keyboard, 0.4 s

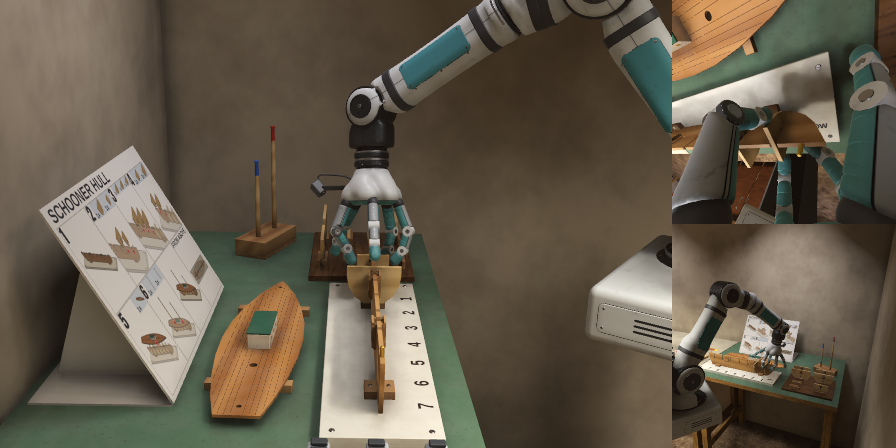R 64 426 1245, 1 96 -28, 95 8 29, 56, tips 0 -36 147, 102 -34 137, 19 27 145, -22 32 147, -104 -34 136. Base. Camera 517, 0 28 96, 100 -1 0

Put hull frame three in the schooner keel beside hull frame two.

> r2 s1 z9 thumb 0 -3 0 index 10 -3 -7 middle 3 4 1 ring -1 1 0 little -6 -2 -6
